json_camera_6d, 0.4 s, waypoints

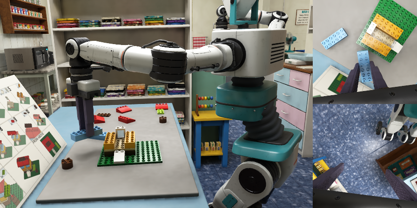R 372 -263 1557, 3 97 25, -62 21 -75, 128. L -222 85 861, 2 97 25, 68 16 -71, 31. Base. Camera 1222, -3 -97 -25
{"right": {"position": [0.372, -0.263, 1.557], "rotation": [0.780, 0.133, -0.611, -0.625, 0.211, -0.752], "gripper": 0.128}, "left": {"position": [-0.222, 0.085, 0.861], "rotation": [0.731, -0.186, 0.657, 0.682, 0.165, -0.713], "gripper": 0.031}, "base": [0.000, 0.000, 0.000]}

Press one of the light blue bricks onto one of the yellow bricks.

{"right": {"position": [0.372, -0.263, 1.557], "rotation": [0.780, 0.133, -0.611, -0.625, 0.211, -0.752], "gripper": 0.128}, "left": {"position": [-0.187, 0.063, 0.858], "rotation": [0.325, -0.244, 0.914, 0.945, 0.052, -0.323], "gripper": 0.000}, "base": [0.000, 0.000, 0.000]}
